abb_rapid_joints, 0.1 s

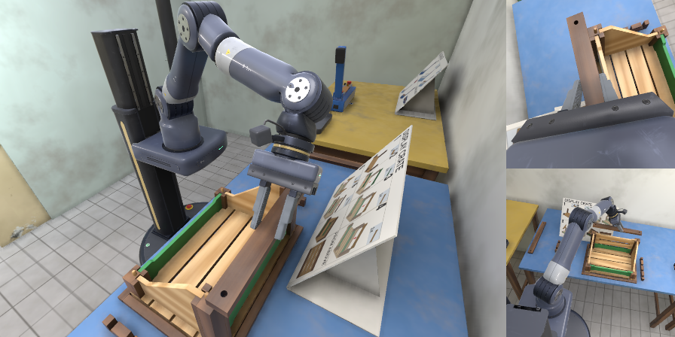R joints 22 54 47 -37 69 -101, 611 -361 983, -2 -59 -80, -100 3 1, 35. Torso joints 460. Base. Camera 733 -621 1293, -41 72 -56, 88 48 -3
MoveAbsJ [22.4,53.8,47.0,-36.7,69.3,-100.8], vmax, fine, tool0;
g_MoveTo 35.0;
Set_torso [460.2];
Set_base [0.0,0.0,0.0];

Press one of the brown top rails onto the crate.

MoveAbsJ [22.5,53.1,48.3,-36.8,68.7,-100.5], vmax, fine, tool0;
g_MoveTo 0.2;
Set_base [-0.1,0.1,0.0];
